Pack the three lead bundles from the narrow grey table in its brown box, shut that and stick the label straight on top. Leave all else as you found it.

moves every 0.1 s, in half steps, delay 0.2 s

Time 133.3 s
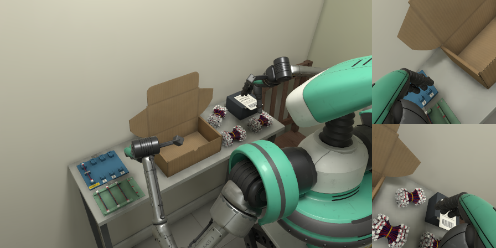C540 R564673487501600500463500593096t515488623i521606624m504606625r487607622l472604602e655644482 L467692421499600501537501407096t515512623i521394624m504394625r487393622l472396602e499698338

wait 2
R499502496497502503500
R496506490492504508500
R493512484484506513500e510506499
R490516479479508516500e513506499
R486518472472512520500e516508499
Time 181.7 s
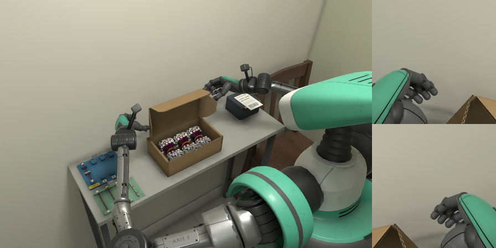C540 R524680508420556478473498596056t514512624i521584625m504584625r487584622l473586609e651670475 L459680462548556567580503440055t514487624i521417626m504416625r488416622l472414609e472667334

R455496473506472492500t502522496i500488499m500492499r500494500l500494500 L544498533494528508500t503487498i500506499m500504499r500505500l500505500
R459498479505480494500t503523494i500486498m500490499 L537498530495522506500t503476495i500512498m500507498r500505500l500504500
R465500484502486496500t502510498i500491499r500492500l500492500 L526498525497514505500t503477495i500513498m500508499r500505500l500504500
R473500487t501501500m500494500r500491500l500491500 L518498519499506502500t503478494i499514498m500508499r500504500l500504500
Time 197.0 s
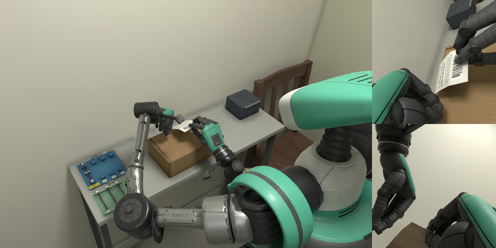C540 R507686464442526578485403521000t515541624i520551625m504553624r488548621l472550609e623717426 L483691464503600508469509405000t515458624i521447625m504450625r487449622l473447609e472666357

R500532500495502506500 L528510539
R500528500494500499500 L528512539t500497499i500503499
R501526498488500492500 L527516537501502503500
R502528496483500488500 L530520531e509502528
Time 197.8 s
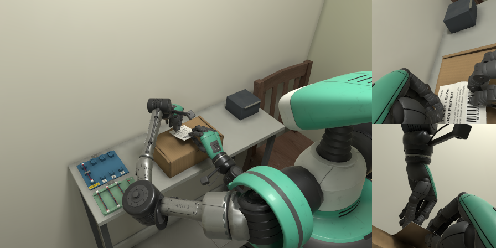C540 R507697464444537574483407533000t515541624i520551625m504552624r488548621l472550609e624718422 L492696476502600508468508406000t515458624i521448625m504450625r487449622l473447609e475668369

R500500500 L502524501
Rt501508497i500494498m500497499 L500520500
Rt500501500i500499500m500499500 Lm500501499
Rt500499500i500501500m500501500r500501500l500501500 Lt501489496i499507497m500503498
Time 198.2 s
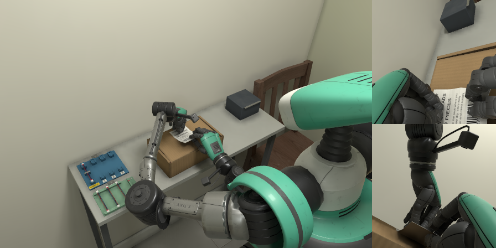C540 R508699463445541573480409536000t515541624i520551625m504552624r488548621l472550609e624718420 L495701478502600508468509406000t515458624i521447625m504450625r487449622l473447609e476671370

Rt500499500i500502500m500502500r500502500l500502500 L500512500498500499500t502484493i499510496m501504497
Rt500498500i500502500m500503500r500503500l500503500 Lm501504498
Rt500498500i500503500m500503500r500503500l500503500 Lt502485494
Rt500493500i500508500m500506501r500508500l501506500
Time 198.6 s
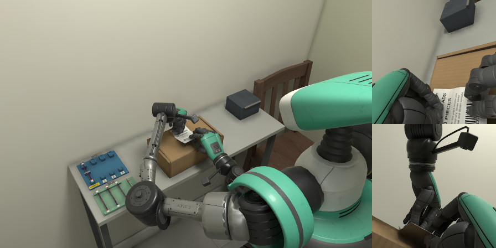C540 R508699463445540573480409536000t515539624i521553626m504553624r488549621l473551609e624718420 L495701478502600509468509406000t515456623i521448625m504451625r487449622l473447609e476671370

Rt500493500r500509500l500508500
Rt500493500m500504501r499509501l500505500
Rl499506500
Rt501497499m500501500l499505500
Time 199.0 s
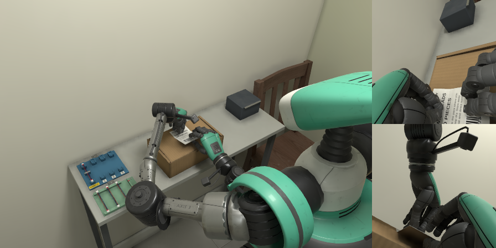C540 R508699463445540573480409536011t515533624i521559626m504559625r488556620l473557609e624718420 L495702478503600509468509406000t515455623i521448625m505451625r487449622l473447609e476671370

Rt501499499l500504500
R502500496l500502500
R507498490t500501500
R513498482t500502500
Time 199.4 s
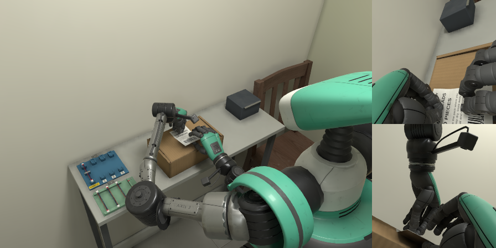C540 R508699463445540573481409536017t515528624i521561626m504561625r487561621l472563609e624718420 L495702478503600508468509406000t515455623i521448625m505451625r487449622l473447609e476671370

R518496475t500503500
R519494473t500504500
R520492472
R518492475
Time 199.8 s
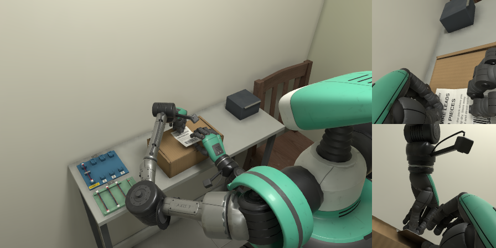C540 R510699460445540573480409536017t516529624i521561626m504561625r487561621l473564609e626719419 L495702478503600509468509406000t515455623i521447625m505451625r487449622l473447609e476671370

R510496487
hold
Rt499500500
hold
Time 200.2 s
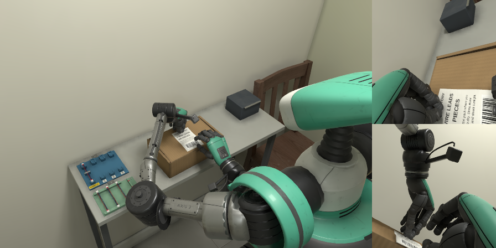C540 R513697456445540573481409536014t516532624i521561626m504561625r487561621l473564609e629719417 L495702478503600509468509406000t515455623i521447625m505451625r487449622l473447609e477671370

hold
R516492518499492497500t500498500i500502500m500502500r500502500l500502500 L503494495
R535482538497484492500t500492500i500507500m500508500r500508500l500507500 L508482488
R559474558496476489500t500487500i500513500m500513500r501510500l500511500 L521478472
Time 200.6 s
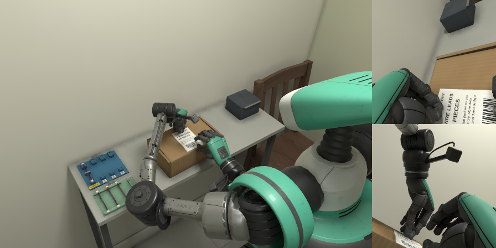C540 R513697456445541573480409536014t515532624i521561626m504561625r487561621l473564609e629719417 L495702478503600509468509406000t515455623i521447626m505451625r487449622l473447609e477671370

R572468568497472488500t500498500i500502500m500502500r500502500l500501500e600472575 L533486458
R574470574499468488500t500497500i500503500m500503500r500503500l500503500e611452595 L534500454
R568476577498466490500t500494500i500506500m500506500r500507500l500507500e612432602 L525510465
R563484579495466491500t500489500i500511500m500511500r500511500l500511500e610416597 L514522480
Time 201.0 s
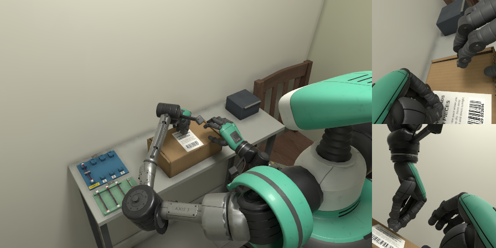C540 R525693468437547562467412533030t515524624i521569626m504569625r488569622l473571609e644717426 L500699472502600508468509406000t515455623i521447626m505451625r487449622l473447609e475670366

R562486581495466491500r500509500e602400584 L506526492
R562488581494466493500e592392569 L503518499t502490496i499509497m500503499
R561488579494466493500e578394551 L502506496t500499499i500503499m499500500
R553492571494470493500l500501500e557414535 L506492492t501494497i500506498m500501499
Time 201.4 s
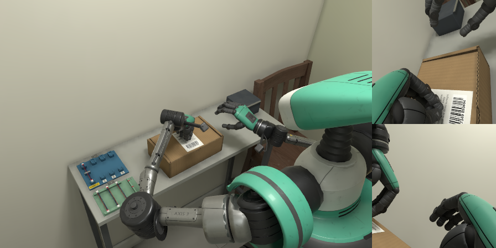C540 R538689483427552544454415525049t515515624i521579626m504579625r487579622l473581609e666701446 L502702468502600509468509406000t515455623i521447626m505451625r487449622l473447609e474672362

R541492559494476493500e536436523 L513478482t502487495i499510496m500503498
R524494533e517464512 L523478469t502485494i499510496
L530496459
R501500498500498500500 L522518466
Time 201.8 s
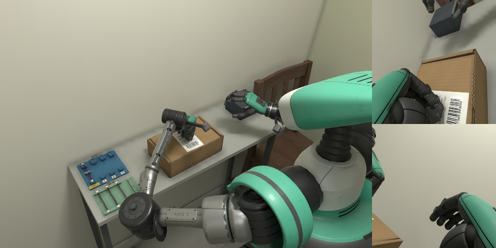C540 R547688496422557527446418519050t515514624i521579626m504580625r487580622l473582609e678683454 L504700466502600508468509406000t515455623i521448626m504451624r487449622l473447609e474671361

L509528484
L503524497
hold
hold
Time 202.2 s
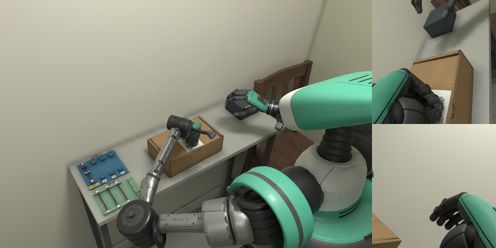C540 R548688496422557526446418518050t515514624i521579626m504580625r487580622l473582609e679681454 L508702460502600508468509406000t514455623i521448626m504451624r487449622l473447609e473671356

L495484497
L488458492500498500500
L465440480507494499500t502495498i499503498m500498500r500495500l499496500
L442442463512490497500t501510501i500489501m500489501r500487501l499489500
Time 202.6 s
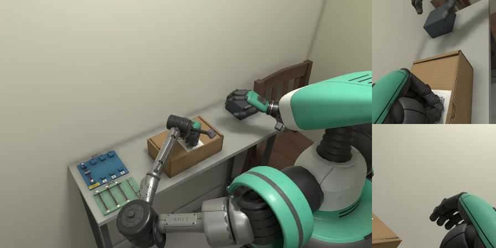C540 R548688496422557526446418518050t515514624i521579626m504580625r487580622l473582609e679681454 L507701460503600508468509406000t514455623i521448626m504451624r487449622l473447609e473671355

L414454447520484496500t501520502i500487501m500484502r500483500l500484500e489462398
L399466438523478493500t500520502i500486500m500488501l499487500e497454378
L391474435525476494500i500491499m500489500r500492499l501492500e507444374
L395476436525476494500m500494499l500496500
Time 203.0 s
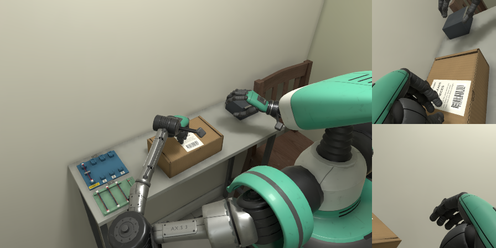C540 R548688496422557526446418518050t515514624i521579626m504580625r487580622l473582609e679681454 L494690453503598519477519405014t515467624i521437626m504438626r487435622l472434610e471666343

L411478448521480497500
L434486461515486496500
L464492479508492497500
hold
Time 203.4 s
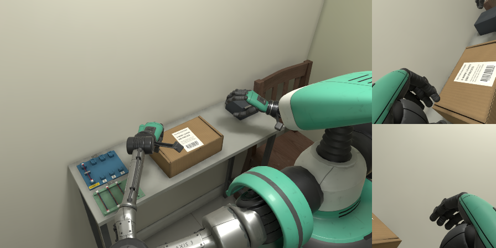C540 R548688496422557526446418518050t515514624i521579626m504580625r487580622l473582609e679681454 L475685441502594535492535407029t515475625i521431625m504431625r487430622l472429610e473654320

hold
hold
hold
hold
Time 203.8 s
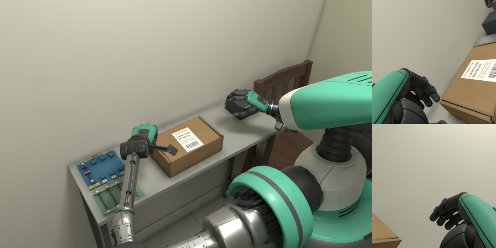C540 R548688496422557526446418518050t515514624i521579626m504580625r487580622l473582609e679681454 L472684440503593538495538408030t515475625i521431625m504431625r487430622l472428610e475651316

hold
hold
hold
hold
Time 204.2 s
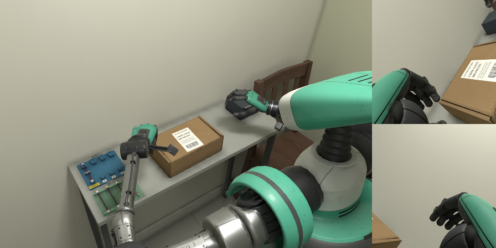C540 R548688496422557526446418518050t515514624i521579626m504580625r487580622l473582609e679681454 L472684439503593537494538407030t515475625i521431625m504431625r487430622l472428610e475651316

hold
hold
hold
hold
